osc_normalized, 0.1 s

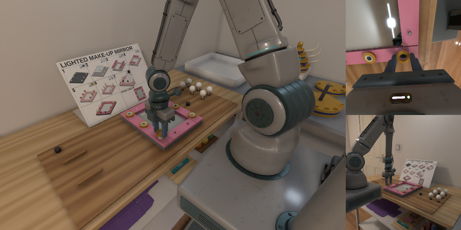R 395 34 68, 0 0 -100, -100 9 0, 37. Base. Camera 19 410 534, 52 -62 -59, -77 -64 0

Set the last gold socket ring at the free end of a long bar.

[0.000, 0.000, -0.010, 0.000, 0.000, -0.007, 0.52, 0.000, 0.000, 0.000]
